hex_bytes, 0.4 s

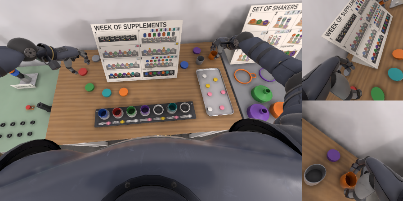R 396 630 563, 0 100 0, -6 0 100, 49, tips 15 14 125, 24 78 125, 6 78 126, -10 40 66, -21 39 59. L -345 521 382, 0 100 0, -57 0 -82, 58, tips 15 -10 124, 24 -83 126, 6 -83 125, -10 -40 66, -21 -39 60. Base. Head -6 69. Camera 674, 0 93 36, 100 0 0

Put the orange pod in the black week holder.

804805858800800800A2A8028498018007A58007FF79F804800800800800800800800800800800800800657800800800800800800800800800800800800800800800800800800800800
